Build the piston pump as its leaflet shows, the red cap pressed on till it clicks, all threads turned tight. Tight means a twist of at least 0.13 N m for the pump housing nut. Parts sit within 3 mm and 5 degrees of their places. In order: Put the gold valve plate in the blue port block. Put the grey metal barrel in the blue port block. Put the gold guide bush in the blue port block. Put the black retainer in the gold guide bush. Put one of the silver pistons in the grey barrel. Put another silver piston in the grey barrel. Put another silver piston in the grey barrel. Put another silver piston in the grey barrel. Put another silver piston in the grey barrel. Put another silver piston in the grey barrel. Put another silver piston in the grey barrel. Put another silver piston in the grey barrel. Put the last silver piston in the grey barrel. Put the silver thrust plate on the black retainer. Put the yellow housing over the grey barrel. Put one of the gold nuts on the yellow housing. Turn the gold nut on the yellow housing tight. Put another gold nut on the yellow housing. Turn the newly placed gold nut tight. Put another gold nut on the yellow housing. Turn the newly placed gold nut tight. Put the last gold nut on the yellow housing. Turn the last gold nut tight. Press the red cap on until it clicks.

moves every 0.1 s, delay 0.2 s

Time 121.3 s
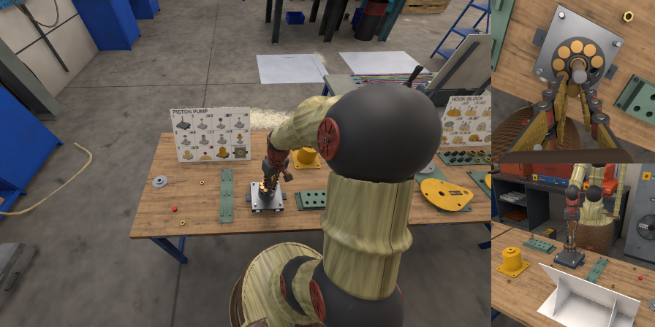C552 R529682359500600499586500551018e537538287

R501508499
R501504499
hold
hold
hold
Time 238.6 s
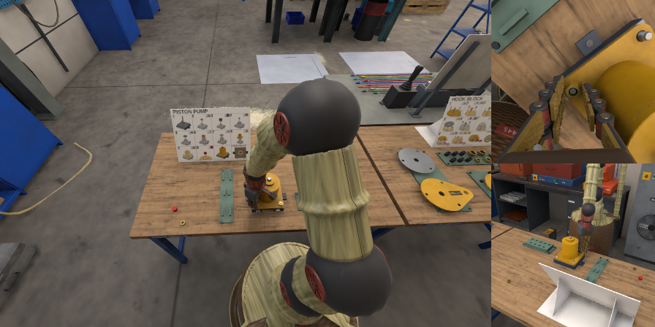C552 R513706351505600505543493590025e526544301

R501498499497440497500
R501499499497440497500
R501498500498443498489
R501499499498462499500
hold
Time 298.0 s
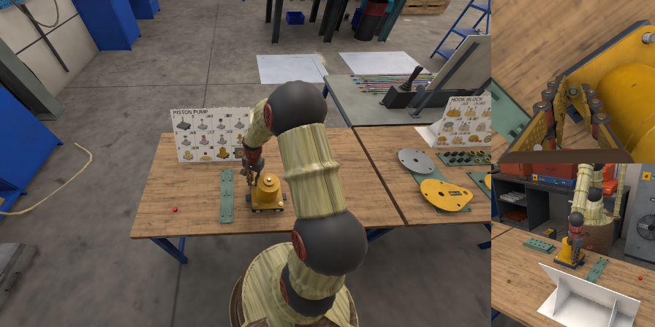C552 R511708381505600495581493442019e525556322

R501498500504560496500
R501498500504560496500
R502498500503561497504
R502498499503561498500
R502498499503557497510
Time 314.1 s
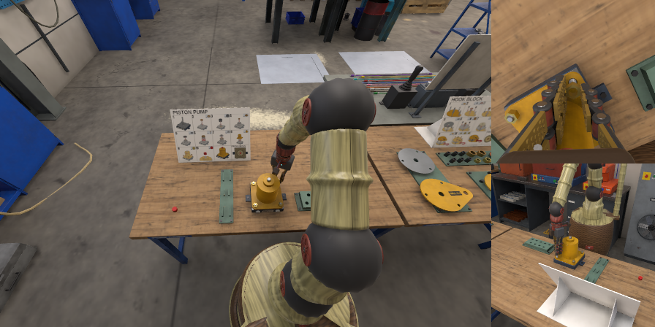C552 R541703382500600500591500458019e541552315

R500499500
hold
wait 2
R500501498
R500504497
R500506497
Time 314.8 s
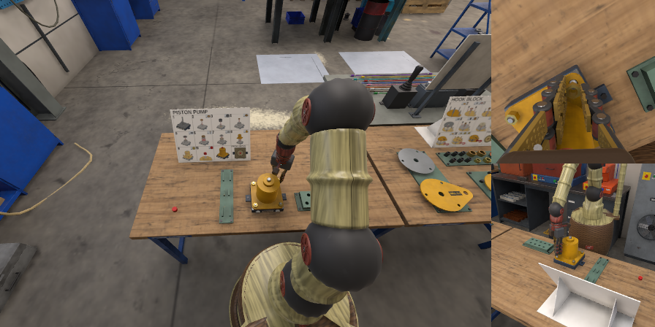C552 R541703382500600500591500458019e541552316

R500506499
R500505499
R500505498
R500502498
R500500498
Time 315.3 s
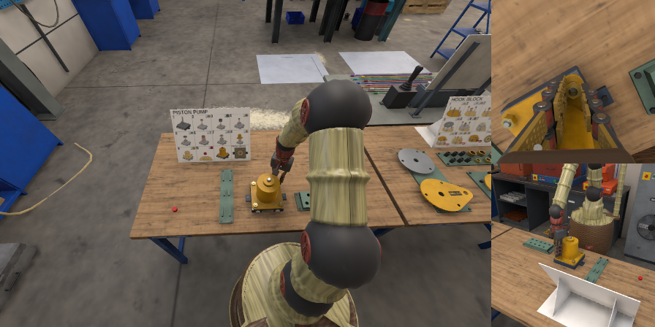C552 R541706382500600500591500458019e541554318

hold
hold
R500500498500523500500
R500500498500546500500
R500500498500560500500
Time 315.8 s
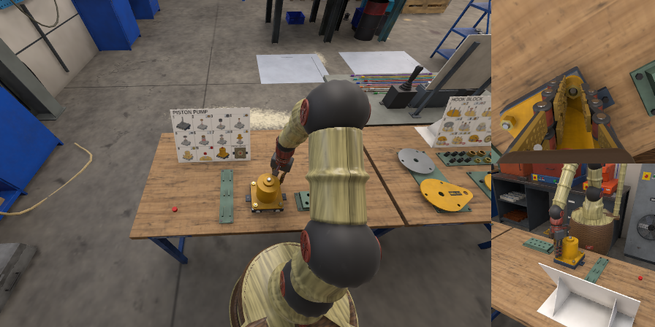C552 R541707382500600500591500458019e541554318

R500500498500561500500
R500500498500561500500
R500500499500561500500
R500500499500561500500
R500499499500561500500
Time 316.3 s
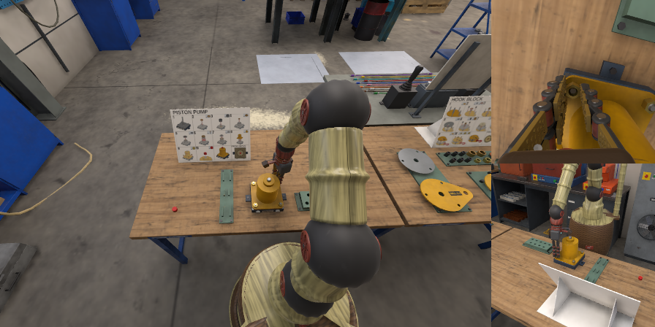C552 R541707382500600500522500403019e541554318

R500499499500561500500
R500499499500561500500
R500499499500560500500
R500499499500557500500
R500499499500537500500
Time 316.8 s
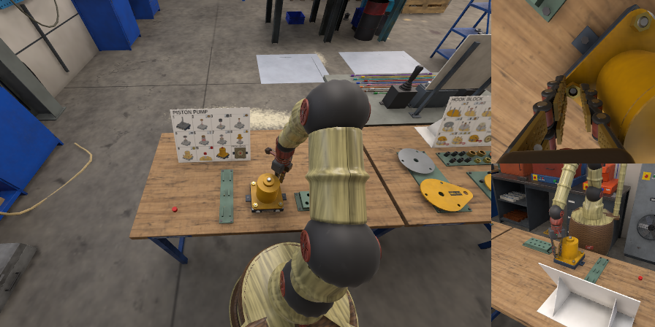C552 R541707382500600500427500432019e541554318

R500499499500516500500
hold
hold
R500499499500500500510
R500499499499500501506
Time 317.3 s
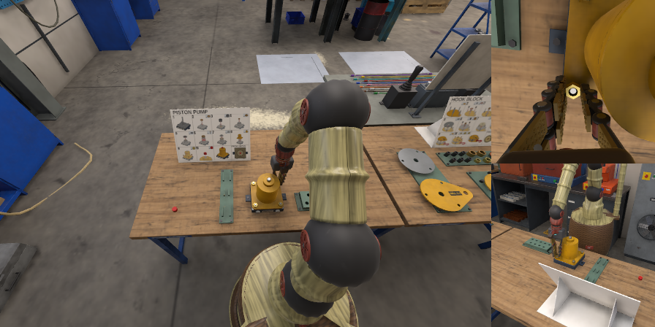C552 R541707382500600500402500480019e541554318

R500499499497501503500
R501499499495497505500
R500499499497478505500
R500499500500457504500
R500498499503445503500
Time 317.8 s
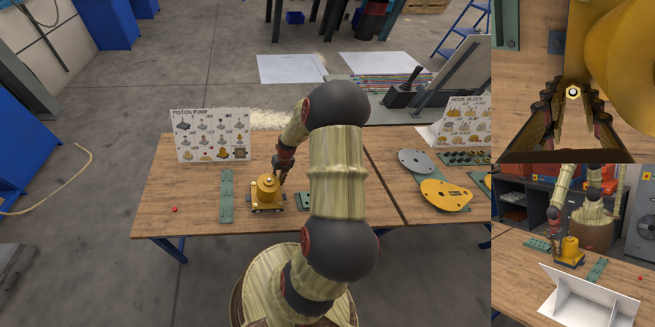C552 R542707382496600495403495477025e542555320

R500498498503442503500
R500498498503442503500
R500499499503442503500
R500499499503443503500
R499498499503443503500
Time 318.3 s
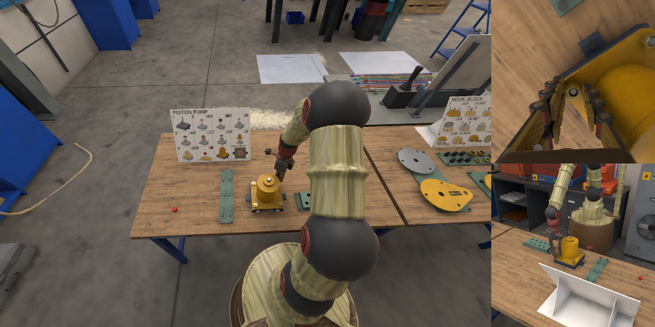C552 R542707382495600495462493408025e543556321

R499498499503442503500
R500498499503442503500
R500499499503442503500
R500498499503446503489
R500498499502464502500
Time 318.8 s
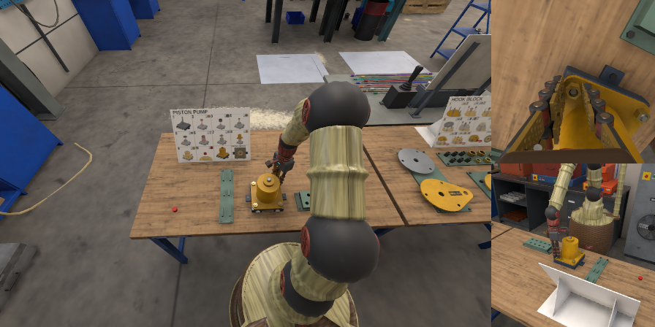C552 R542707382495600494558498418025e543556320

R500498499501488501500
R500499499499520499500
R500499498498545497500
R499498499497558497500
R499498499497560497500
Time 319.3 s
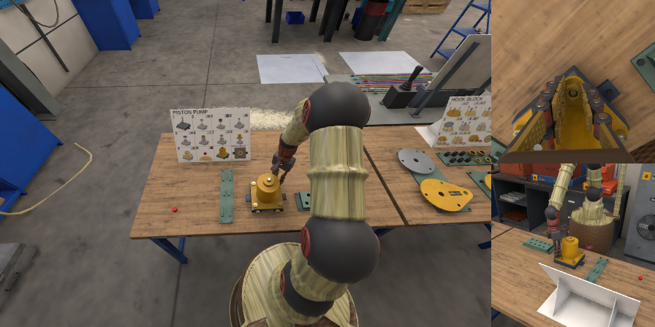C552 R542707382495600494575500433021e543556320

R499498499497560497500
R499498499497560497492
R499498499497560497500
R499498499497560497500
R499498499497560497500
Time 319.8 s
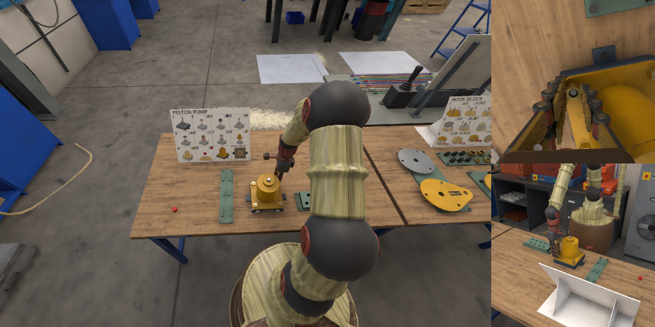C552 R542707382495600495491494401019e542556321

R499498500497560497500
R499498500497560497500
R499498500497557497510
R499498500498538498506
R499498500500513499500
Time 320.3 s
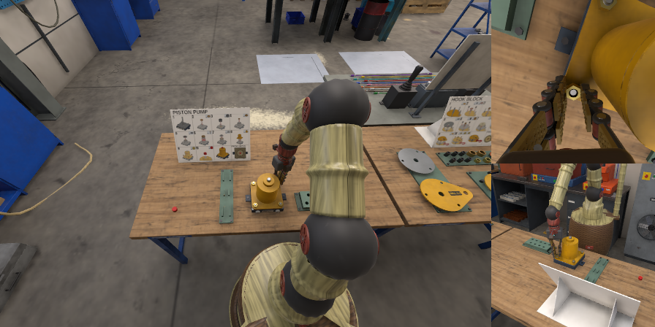C552 R542707382495600495406494467019e543556321

R500498500501480501500
R500498500502455503500
R500499499503442503500
R500499499503440503500
R500498498503440503500
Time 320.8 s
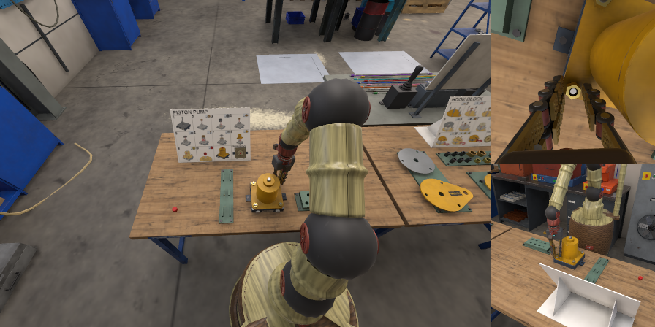C552 R542707382495600495412493453025e543556321

R500498499503440503500
R500498499503440504500
R500499499503440503500
R500499498503440503500
R499499498503439503500
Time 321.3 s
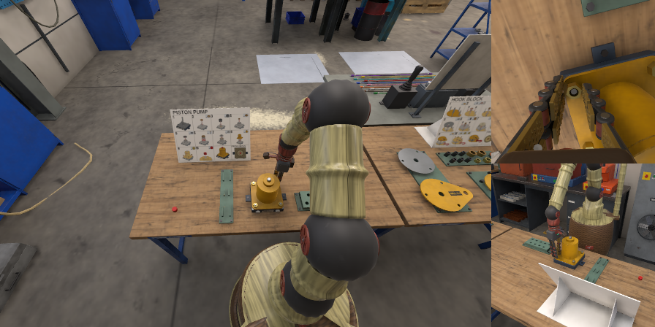C552 R542707382495600495486494401025e543556321

R499498499503439503500
R500498499503444503489
R500498499502463502500
R500498499500488501500
R500498499499520499500
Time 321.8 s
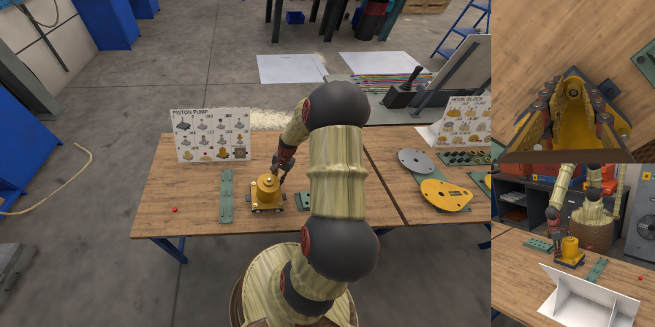C552 R541707382495600495578500437025e543556320

R500499499498544498500
R500499498497557497500
R499499499497560497500
R499499499497560497500
R499499499497560497500
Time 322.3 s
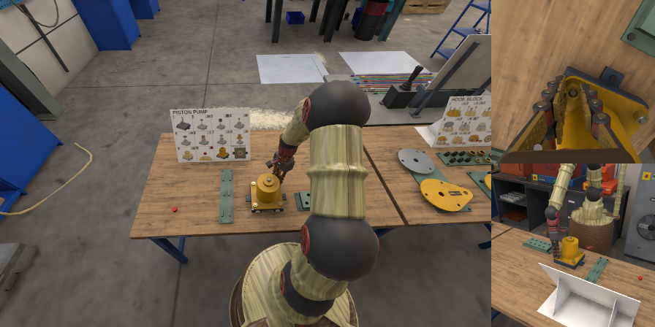C552 R542707382495600494542497409019e543556321

R499498499497560497492
R499498499497560496500
R499498499497560496500
R499498500497560497500
R499498500497561497500
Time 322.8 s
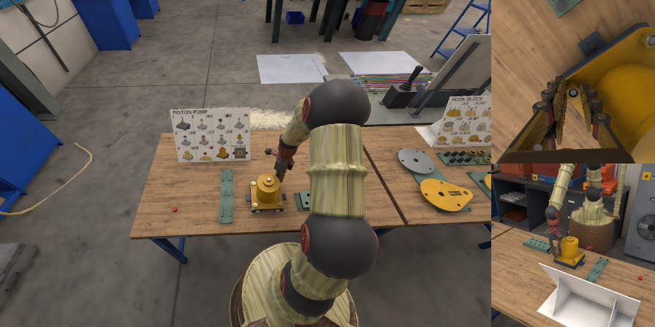C552 R542707382495600495443493418019e543556321

R499498500498557497510
R499498500499537498506
R500498500500516500500
hold
hold
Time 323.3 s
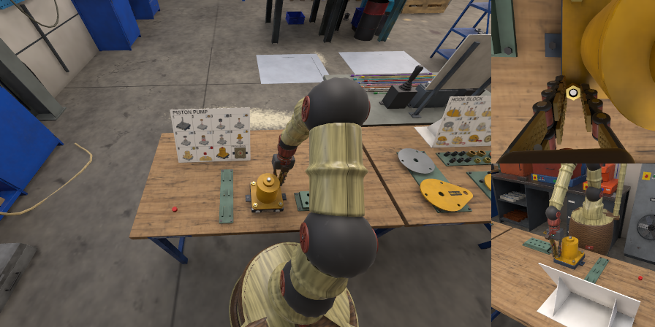C552 R541707382496600495401495489020e542555322

hold
hold
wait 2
R499499499501477501500
R499499499502454502500
R499499499503441503500
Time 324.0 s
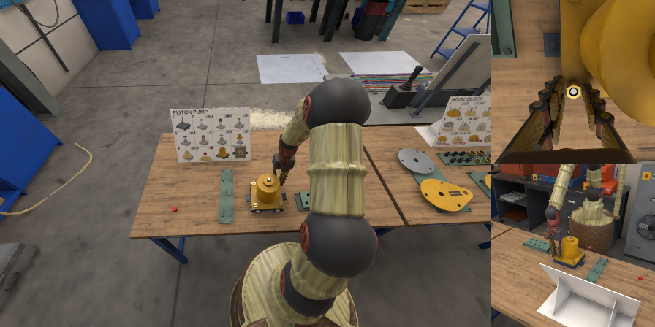C552 R542707382495600495401495490025e543555321

R500498498503440503500
R500498498503440503500
R500498499503440503500
R500498500503440503500
R500498500503440503500
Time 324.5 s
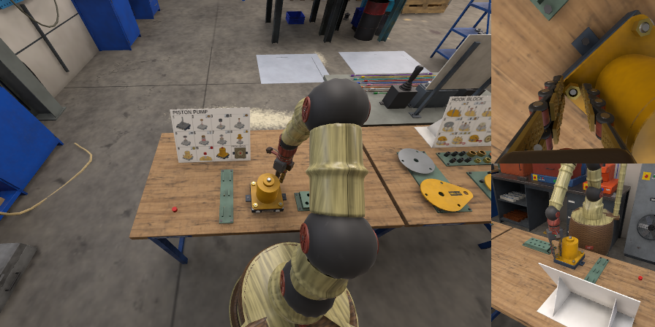C552 R541707382495600495448493415025e543556321

R500498499503440503500
R500499498503440503500
R500499498503440504500
R500499499503443503489
R500498499502462502500
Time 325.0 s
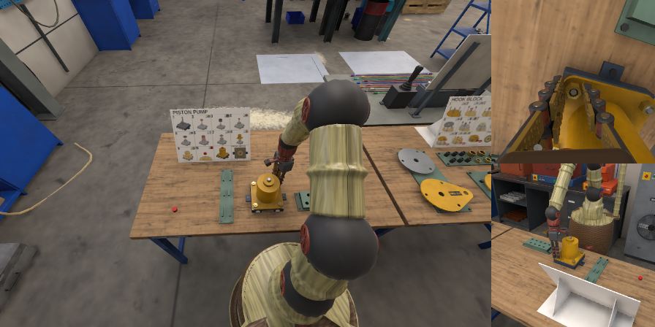C552 R542707382495600495547497412025e542556321

R499498499501487501500
R499498499499520499500
R500499499498545498500
R500499498497558497500
R499499499497560497500
